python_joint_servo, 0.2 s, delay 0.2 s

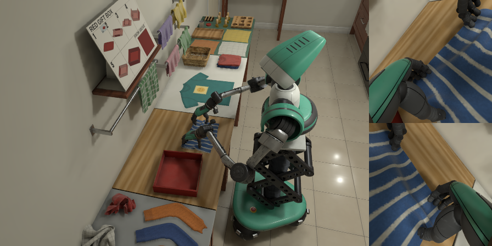R joints 37 37 -48 109 26 -69 34, 507 -100 16, 1 -1 -100, 95 31 1, 56, tips 15 9 124, 21 80 125, 4 81 125, -12 75 122, -28 77 110. L joints 40 39 -51 107 31 -65 31, 512 94 16, 2 0 -100, -93 38 -2, 82, tips 15 2 124, 21 -96 125, 4 -96 125, -13 -96 121, -27 -96 107. Torso joints 256. Base. Camera 193 1238 1303, 22 -70 -68, -97 -25 -6
right.servo_j([0.639, 0.644, -0.831, 1.895, 0.462, -1.201, 0.586])
right.gripper.move(0.056)
right.move_thumb(0.015, 0.009, 0.124)
right.move_index(0.021, 0.080, 0.125)
right.move_middle(0.004, 0.081, 0.125)
right.move_ring(-0.012, 0.075, 0.122)
right.move_little(-0.028, 0.077, 0.110)
left.servo_j([0.699, 0.677, -0.890, 1.868, 0.542, -1.128, 0.546])
left.gripper.move(0.082)
left.move_thumb(0.015, 0.002, 0.124)
left.move_index(0.021, -0.096, 0.125)
left.move_middle(0.004, -0.096, 0.125)
left.move_ring(-0.013, -0.096, 0.121)
left.move_little(-0.027, -0.096, 0.107)
torso.move(0.256)
base.move(0.000, 0.000, 0.000)

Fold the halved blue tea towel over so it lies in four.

right.servo_j([0.639, 0.643, -0.827, 1.892, 0.458, -1.196, 0.593])
right.gripper.move(0.082)
right.move_thumb(0.015, -0.002, 0.124)
right.move_index(0.021, 0.096, 0.126)
right.move_middle(0.004, 0.095, 0.125)
right.move_ring(-0.012, 0.096, 0.122)
right.move_little(-0.028, 0.094, 0.108)
left.servo_j([0.695, 0.679, -0.890, 1.869, 0.538, -1.121, 0.547])
left.gripper.move(0.081)
left.move_thumb(0.015, 0.001, 0.124)
left.move_little(-0.028, -0.097, 0.106)
